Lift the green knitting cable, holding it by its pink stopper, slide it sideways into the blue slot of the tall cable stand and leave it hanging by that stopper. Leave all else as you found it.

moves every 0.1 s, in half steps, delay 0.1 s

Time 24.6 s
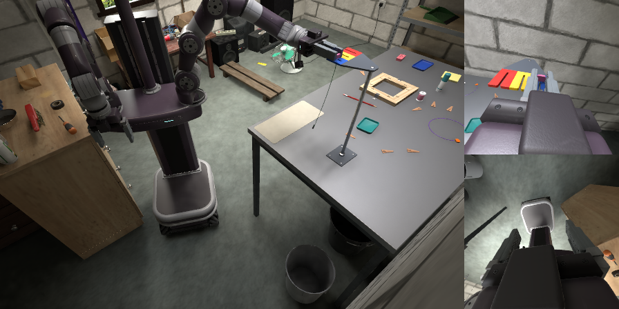C547 R383661413500600501402500482094e354569465 L575607445560500420420500440018e478577492

hold
L497498501500500500527
hold
hold
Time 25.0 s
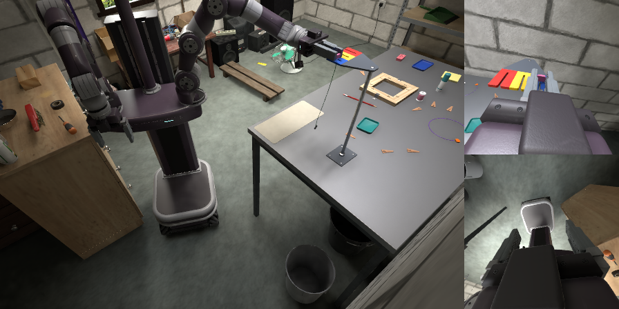C547 R383661413499600501402500482094e354569465 L575607445560501420420500440027e477577492

hold
L497498501500500500520
L489496512
L478492529500500500528
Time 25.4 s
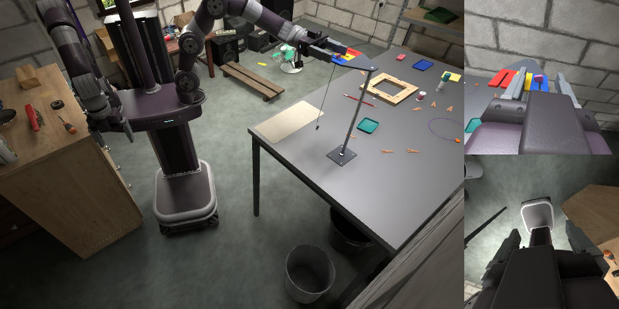C547 R383661413499600501402500482094e354569465 L575607445560501420420500440065e477577492

L463486548
L453484560
L449486567
L451488566
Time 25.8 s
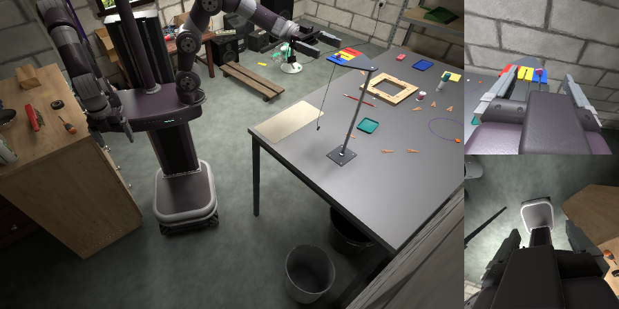C547 R383661413499600501402500482094e354569465 L568605454560500420420500440093e471574495

L459490554
L469492539
L480496523
hold
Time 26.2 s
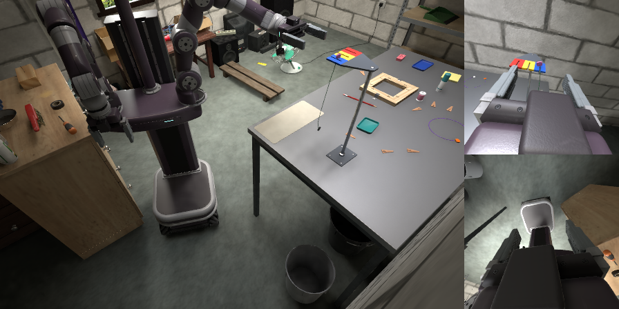C547 R383661413499600501402500482094e354569465 L559603466560500420420500440093e464572498

hold
hold
hold
L497496501
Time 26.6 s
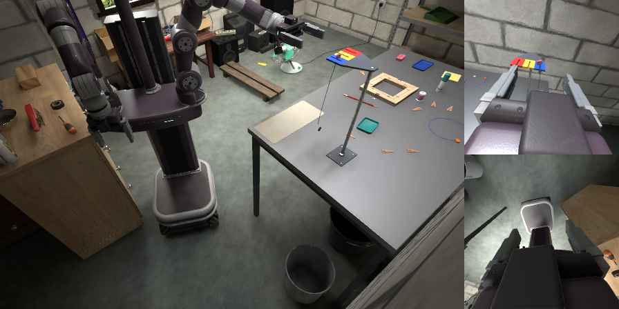C547 R383661413499600501402500482094e354569465 L558604467560500420420500440093e464572499

hold
hold
hold
hold
